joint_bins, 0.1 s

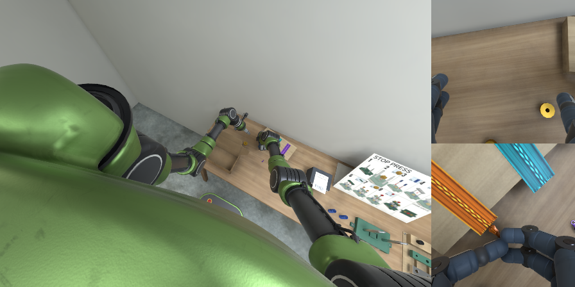R joints -18 33 30 16 -29 147, 631 -45 24, -2 -12 -99, -79 -60 9, 0, tips 0 -3 128, 12 6 132, -12 4 130. L joints -2 15 73 40 -73 59, 651 138 129, 50 0 -86, -23 -96 -13, 126, tips 0 75 145, 12 -74 147, -12 -74 146. Torso joints 796. Base. Camera 90 30 981, 38 21 -90, 48 -88 0

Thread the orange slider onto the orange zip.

128 128 128 128 128 128 0 128 128 128 128 128 128 128 128 128 128 128 128 128 128 128 255 128 128 128 128 128 128 128 128 128 128 128 128 128
